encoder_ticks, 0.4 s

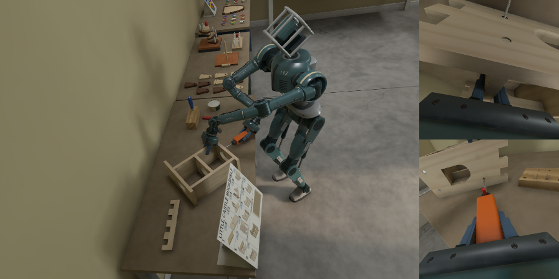R joints 72 9 -129 111 -6 -91 -57, 418 10 33, 88 18 -43, 20 -98 0, 42. L joints 90 0 -120 43 84 -54 -115, 696 68 106, 49 10 -86, -21 98 0, 18. Torso joints 413. Base. Camera 987 1311 1386, -19 -71 -68, -90 41 -17
2867,2149,576,3306,1980,1018,1401,42,3075,2047,683,2538,3006,1435,736,18,413,0,0,2048

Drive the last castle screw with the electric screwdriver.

2871,2149,580,3295,1982,1031,1399,32,3076,2045,683,2537,3006,1434,740,0,413,0,0,2048
